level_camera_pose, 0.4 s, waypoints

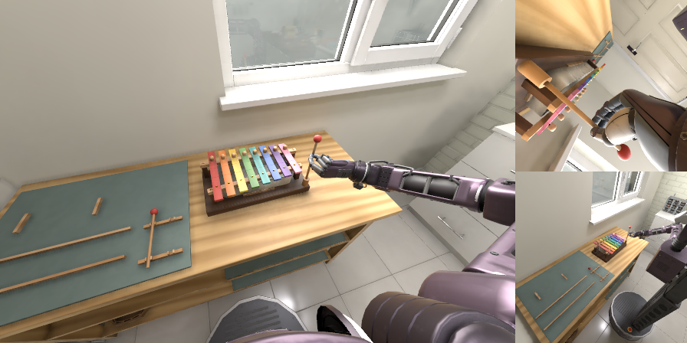R 180 377 408, -52 0 85, -85 0 -52, 4, tips 13 30 104, 20 47 105, 5 47 105, -8 35 48, -18 34 44. Base. Head -13 47. Camera 548, 0 73 68, 100 0 0
R545594352448500585415500448004t500500500i500500500m500500500r500500500l500500500 B500500500 E500500

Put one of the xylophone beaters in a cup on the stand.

R545599351448498585415501448000t501506498i499497498m500496498l501499500
